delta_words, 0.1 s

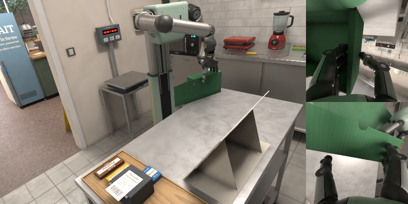R 332 496 1342, 5 97 26, 66 -22 72, 126, tips 0 -76 145, 23 74 146, 0 74 146, -23 74 146. L 417 572 1426, 16 24 -96, 99 1 17, 12, tips 0 14 144, 23 -16 147, 0 -16 147, -23 -17 146. Base. Camera 1516, -5 44 90, 99 11 0

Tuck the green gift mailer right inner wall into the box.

R left 2 down 9 away 1 tipnear 1 tipleft 3t500500500i500499500m500499501r500480507 L near 2 ccw 8 close 1t500499500i500503499m500500499r500501500 B500500500
